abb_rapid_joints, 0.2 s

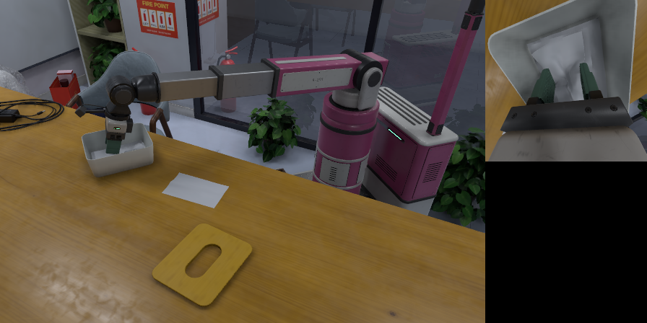R joints -8 96 175 165 -2 -79 8, 861 131 840, 31 1 -95, 1 -100 0, 44. Camera 777 1194 1491, -24 -77 -59, -95 30 0
MoveAbsJ [-8.5,96.2,174.8,165.3,-2.2,-78.5,8.1], vmax, fine, tool0;
g_MoveTo 44.5;

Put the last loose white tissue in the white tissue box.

MoveAbsJ [-8.5,96.5,175.0,165.6,-2.2,-78.9,8.1], vmax, fine, tool0;
